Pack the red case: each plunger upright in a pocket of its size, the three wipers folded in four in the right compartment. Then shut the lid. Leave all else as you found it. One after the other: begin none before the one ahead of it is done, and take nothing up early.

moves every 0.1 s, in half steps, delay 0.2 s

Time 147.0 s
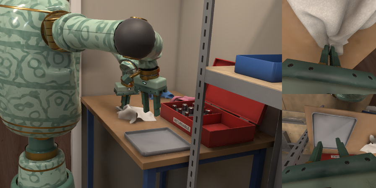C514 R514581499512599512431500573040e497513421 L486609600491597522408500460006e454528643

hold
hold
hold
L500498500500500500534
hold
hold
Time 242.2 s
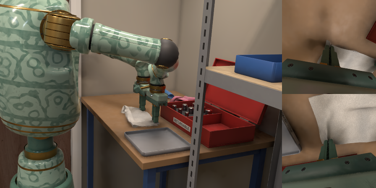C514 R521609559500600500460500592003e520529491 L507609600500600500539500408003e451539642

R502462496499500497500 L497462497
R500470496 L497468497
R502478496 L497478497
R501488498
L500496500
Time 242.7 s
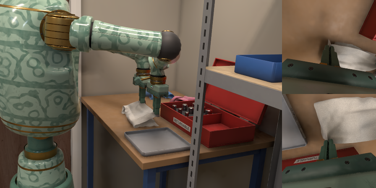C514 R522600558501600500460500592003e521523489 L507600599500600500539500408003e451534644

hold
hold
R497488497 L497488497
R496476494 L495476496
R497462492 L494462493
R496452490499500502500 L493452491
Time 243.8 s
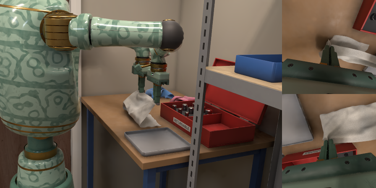C514 R521586555500600500460500592003e522514484 L505585597500600501539501408003e452526645

R498448490 L495448491
R501448492 L497446492
R505448493 L502448494
R510448496 L508448497
R513448499 L511448500
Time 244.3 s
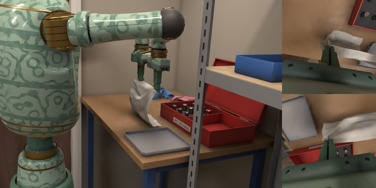C514 R520572552500600500460500592003e521505481 L503571594500600501539501408003e453517645

R513448499 L512448503
R515448500 L512448503
R515448500 L514448502
R518450499 L513448501
R518448499 L514448504
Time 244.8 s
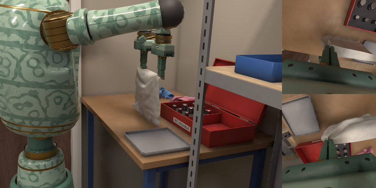C514 R524557552500600500460500592003e520497480 L506557594500600500539500408003e454508643

R516450498 L514450504
R512460498 L510458502
R509470499 L506470502
R505484498 L504484502
hold
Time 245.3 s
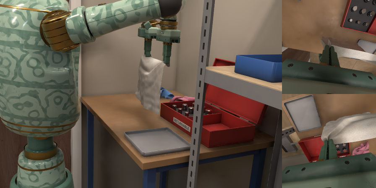C514 R528545552500600500460500592003e518490480 L510544595500600500539500408003e455499640

hold
hold
hold
hold
hold
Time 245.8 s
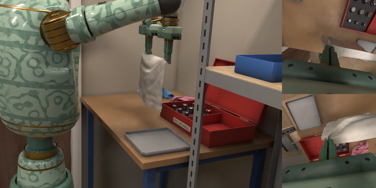C514 R529542552500600500460500592003e517489480 L511542595500600500539500408003e455498639

hold
hold
hold
hold
hold
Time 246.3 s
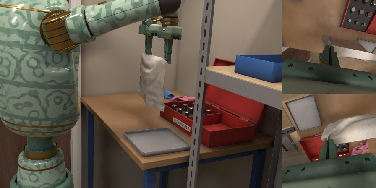C514 R529542552500600500460500592003e517489480 L511542595500600500539500408003e455498639

hold
hold
hold
hold
hold
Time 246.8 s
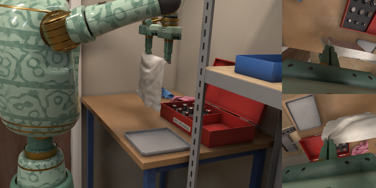C514 R529542552500600500460500592003e517489480 L511542595500600500539500408003e455498639

hold
hold
hold
hold
hold
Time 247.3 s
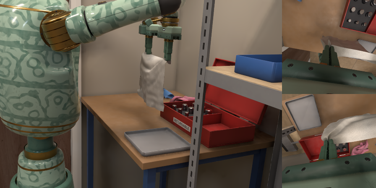C514 R529542552500600500460500592003e517489480 L511542595500600500539500408003e455498639

hold
hold
hold
hold
hold
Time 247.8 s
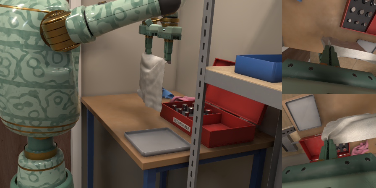C514 R529542552500600500460500592003e517489480 L511542595500600500539500408003e455498639

hold
hold
hold
hold
hold
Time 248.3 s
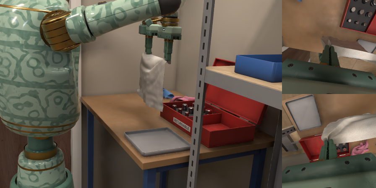C514 R529542552500600500460500592003e517489480 L511542595500600500539500408003e455498639

hold
R500502500 L498502504
R507506505 L503506508
R513510510 L512512514
R519516517 L520518519
R526522522 L526522522
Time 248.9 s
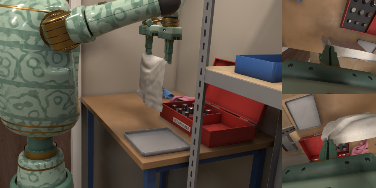C514 R530543553500600500460500592003e517489481 L511543596500600500539500408003e455498639

R526526522 L524526521
R519530517 L519530517
R509538508 L509536510
R502540501501502498500e509530499 L501540503
R491540496 L490540498500498500500
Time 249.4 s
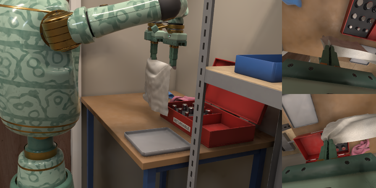C514 R535550558500600500460500592003e518492487 L517549600500600500539500408003e457501638

R482536492 L482536492
R474534489 L474534489e492528514
R471532488 L470530489e492528514
R469530485 L468530489
R469530485 L469532487
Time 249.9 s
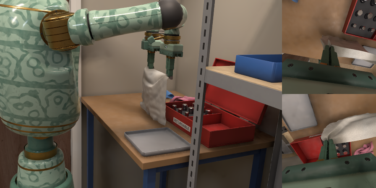C514 R532560557500600500461500592003e520499485 L513560599500600500540500408003e456508641

R469532485 L469530487
R469532487 L469530487
R469530487 L471530488
R471530488 L469532487
R471530488 L469530487
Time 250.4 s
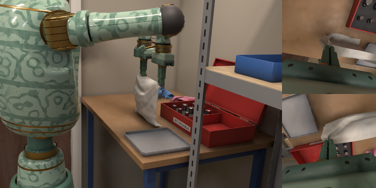C514 R523569553500600500461500592003e521504481 L505568595500600500540500408003e453515644

R469530485 L469530487
R469530485 L471530488
R469532487 L468530489
R471532488 L468532489
R471530488 L471530488
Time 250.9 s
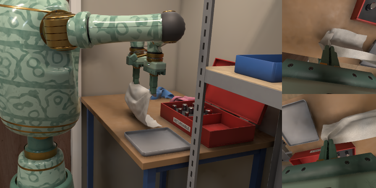C514 R516577549500600500461500592003e521508479 L497577592500600500540500408003e451521646

R469528485 L469528487
R468526484 L467526486
R463520484 L463520484
R461516484 L461516484
R461512484 L461512484
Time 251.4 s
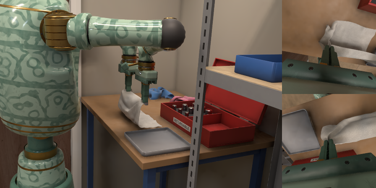C514 R507585546500600500461500592003e522513477 L489585588500600500540500408003e449526648

R462512482 L459512483
R468510484 L467510486
R476506490 L476506490
R487502495 L488502497
hold
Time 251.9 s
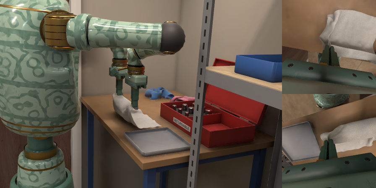C514 R498589542500600500461500592003e522516476 L480588584500600500540501408003e448530648

L498500499
hold
R500500500 L500500500
R506500502 L505500504
R512500507 L512500507
R521500513500498500500 L521500513
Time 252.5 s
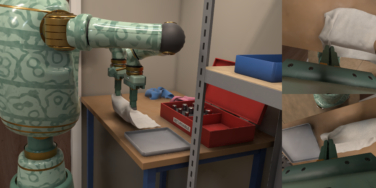C514 R497589542500600500461500592003e522516476 L479589584500600500540501408003e447530648

R528502516 L526500515499502497500
R529502519 L530502517
R527504518 L528504516
R527508518 L526510515
R525514517500500500500 L523514516
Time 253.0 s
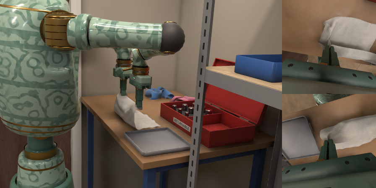C514 R503590546500600500461500592003e522516478 L485589588500600500539500408003e447530649

R522520516 L522518516
R520522515e500520511 L522522516
R520522515 L520522515
R522522516 L520522515
R520522515 L520522515
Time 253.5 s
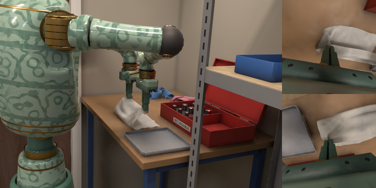C514 R510595550499600500461500592003e522519481 L492594592500600500539500408003e447531648

R519524512 L518524514
R519524512 L517526511
R517526511 L519526512
R517526511 L519526512
R517526511 L517528511
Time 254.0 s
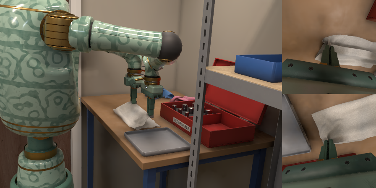C514 R516601554500600500461500592003e521523485 L497601596500600500539500408003e447534647

R517528511 L515528511
R514528508 L514526508
R511522505500500500500 L510522507
R507514503 L507516505
R501510503 L504508502
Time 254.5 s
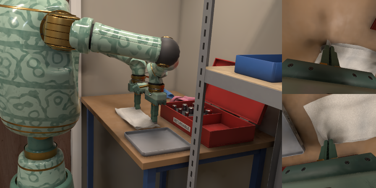C514 R520609557499600500461500592003e520528489 L502609599500600500539500408003e448538645

R500504500
hold
hold
hold
hold
R503500493500500500517 L496498509500500500519
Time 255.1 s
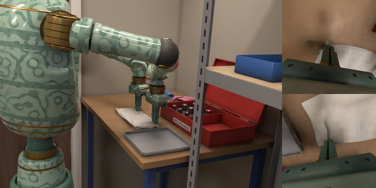C514 R521611557500600500460500592003e520529490 L502610599501600500539500408003e448539644

R506500485500500500535 L490498518500500500540
R506498481 L488500523500500500540
R506498481 L489500521500500500514
L495500513
R502498496 L498496504
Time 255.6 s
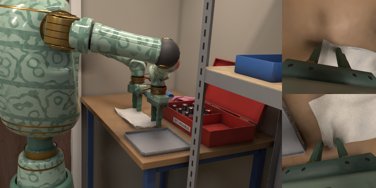C514 R522610554500600500461500592038e520529487 L501610603501600500540499408043e446539646

R500486500 L500484500
R498468499 L501468498
R498450499 L504450491
R500442500 L504442484
R500460500 L503460488
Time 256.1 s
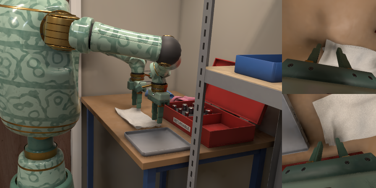C514 R522606553500600500461500592038e521526486 L501606604501600500540499408046e445537648

hold
R500498500
L500500500
hold
hold
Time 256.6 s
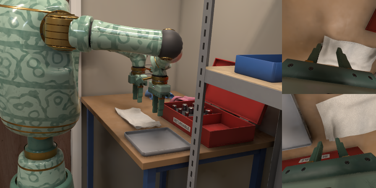C514 R523599553500600500460500592038e521521484 L501599602501600500540499408046e447533648

R492492492501496498500 L499494491
R488482482502492496500 L501488483
R484470471502488496500 L500482474
R480464465503484497500 L501476468
R477462462504482495500 L501474466
R477462462502484494500 L500476463
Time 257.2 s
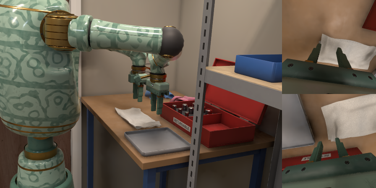C514 R520596550502600501455500589038e522519480 L501597598501600500539499408046e449532647

R476462464502484496500 L500478465501500503500
R476462464502484496500 L501476468
R482468471502486496500 L501480472
R487478479501490498500 L500486480
R493488491 L499492491
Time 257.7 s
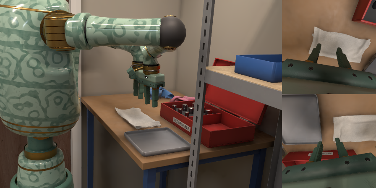C514 R514585540506600505442500581038e521511468 L502590589500600500539500408046e454529642

R497496497
R498500499500500500500 L498500499
hold
hold
hold
hold
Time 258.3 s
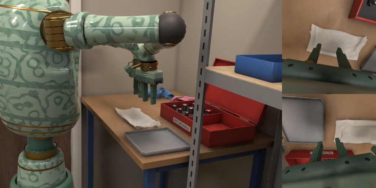C514 R513583537507600506438500578038e520509465 L502589586500600500539500408046e455528641

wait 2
L498506495500500500524
L497514486
L497524477
L496530472
L497532471499500497500
L497532471
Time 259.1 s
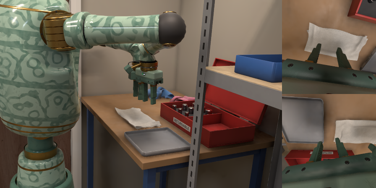C514 R513583537507600506438500578038e520509465 L501592584499600500539501408046e456530639

L495534472
L496538474
L498540484
L498540495
L498534499
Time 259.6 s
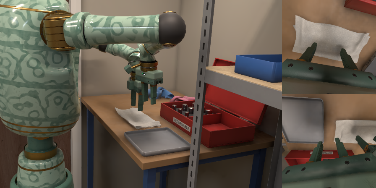C514 R513583537507600506438500578038e520509465 L501601576500600500539500408070e458537633

L498524499
L499512497
hold
hold
hold
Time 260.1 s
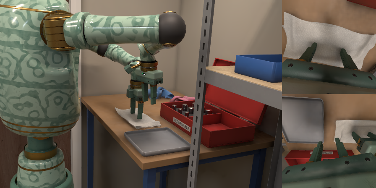C514 R513583537507600506438500578038e520509465 L501609575500600500539500408070e458541632

L500500500
L500504500
L498508499
L498510499
L500508500
L500508500
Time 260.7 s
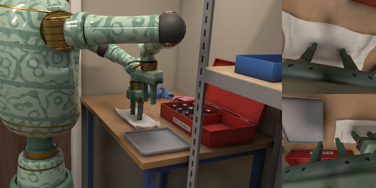C514 R513583537507600506438500578038e520509465 L501611575500600500539500408070e458542631

hold
L499508502
hold
hold
L500508500500500500490
L500508500500500500490
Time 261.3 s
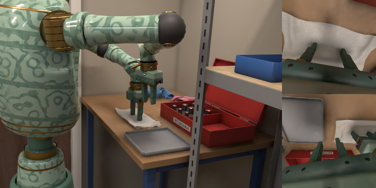C514 R513583537507600506438500578038e520509465 L501611575500600500539500408070e457542631

L499508502500500500490
L499508502500500500490
L499506502500500500490
L499508502500500500490
L499508502500500500490
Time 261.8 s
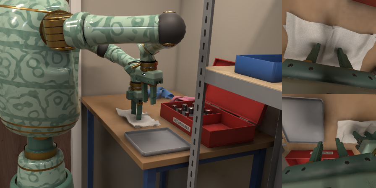C514 R513583537507600506438500578038e520509465 L501611575500600500539500408051e457542631

L497508501500500500490
L497506501500500500490
L499508502500500500490
L500508500500500500490
L500508500500500500490
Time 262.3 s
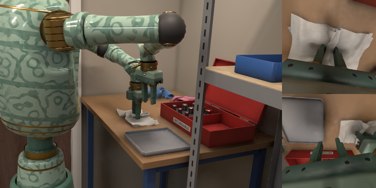C514 R513583537507600506438500578038e520509465 L501611575501600500539500408022e457542631

L497508501500500500491
L497508501500500500493
L498508499500500500495
hold
L500508500
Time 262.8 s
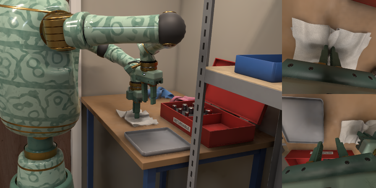C514 R513582537507600506438500578038e520509465 L501611575501600500539500408008e457542631

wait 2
L500498500
L500494500
L500490500
L498480499499500502500
L498474499
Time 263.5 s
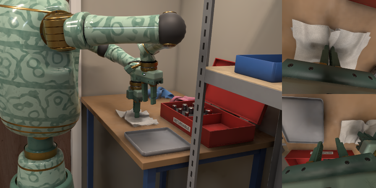C514 R513583537507600506438500578038e520509465 L501610575501600500539500408005e458542631

L500474500
L500474500
L498474499
L498478499
L500484500
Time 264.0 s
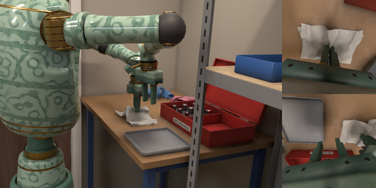C514 R513582537507600506438500578038e520509465 L501604575500600500539500408004e458538632

hold
hold
hold
hold
R497494497501498498500 L498490499
R494488493501494498500 L500478500
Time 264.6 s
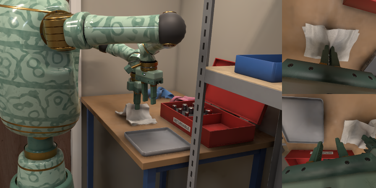C514 R513583537507600506438500578038e520509465 L501601575500600500539500408004e459536633

R493480491503492497500 L500464500
R491476490503490497500 L500456500
R488474488503488497500 L500454500
R488474488502488496500 L500452500502498501500
R490474487502490496500 L500452500
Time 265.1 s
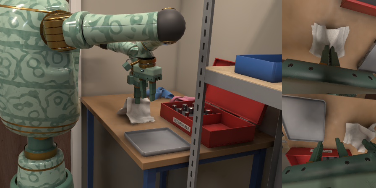C514 R511578535509599508433500574038e519507462 L501593575500600500539500408004e459532634

R490476487503490497500 L503454497500500500500
R489478489503490497500 L510458496500506500500
R489480491503490497500 L517460492500514500500
R491480492503490497500 L523462488499518502500
R492480492503492497500 L527462488500518500500
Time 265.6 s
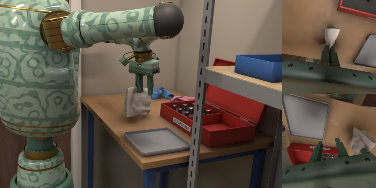C514 R508572532511599512426500567038e517503456 L502581575500600500537500407004e461524634

R492482492503492497500 L527464488500516500500
R492484492503492497500 L527466488500518500500
R495486496501494498500 L530474485500522500500
R497492497500496500500 L531482483500526500500
R496496498 L534488482501528498500
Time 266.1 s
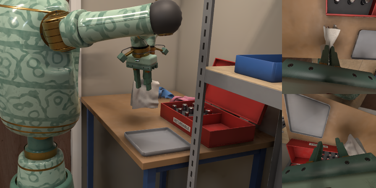C514 R506567530513598516421500561038e515501451 L510571571499600500520500402004e465516628

L534492482501528498500
L534494482500530500500
L535494480498530499500
R500500500 L536494481499530497500
L534494482501528498500
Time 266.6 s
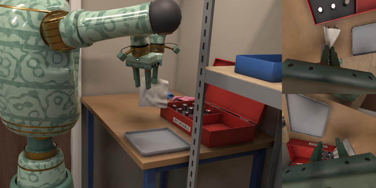C514 R506566530512598516420500560038e514501451 L519569566499600500493500400004e469512619

L528494486500524500500
L520496489500518500500
L509498493
hold
hold
